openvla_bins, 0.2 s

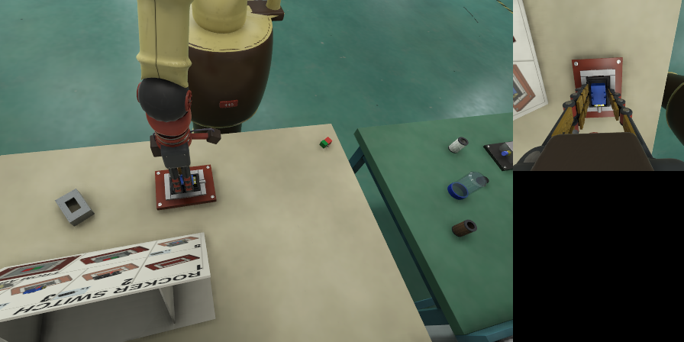R -187 18 684, -13 51 85, -21 -85 48, 41. Camera 665, 12 -52 -85

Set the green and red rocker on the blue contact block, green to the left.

138 118 118 126 125 113 80
